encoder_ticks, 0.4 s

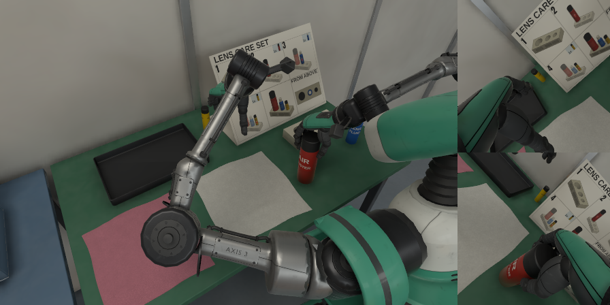R joints 141 29 -92 126 85 -74 79, 414 50 124, -1 1 -100, 92 39 0, 42, tips 15 17 124, 21 75 126, 4 73 125, -12 68 122, -27 70 109. L joints 123 62 -66 113 82 -98 49, 521 227 221, 0 0 -100, -100 0 0, 96, tips 15 12 123, 21 -106 124, 4 -106 125, -13 -107 122, -28 -104 102. Torso joints 112. Base. Camera -33 470 707, 65 -26 -71, -40 -92 -3
3649,2375,999,3478,3014,1201,2948,42,15,17,124,21,75,126,4,73,125,-12,68,122,-27,70,109,3446,2756,1298,3339,2983,936,2600,96,15,12,123,21,-106,124,4,-106,125,-13,-107,122,-28,-104,102,112,0,0,2048

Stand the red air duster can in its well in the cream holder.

3654,2409,1029,3383,3063,1168,2833,27,17,42,119,20,59,123,4,64,122,-12,66,122,-27,68,109,3445,2755,1297,3338,2982,936,2600,96,15,12,123,21,-106,124,4,-106,125,-13,-107,122,-28,-104,102,112,0,0,2048
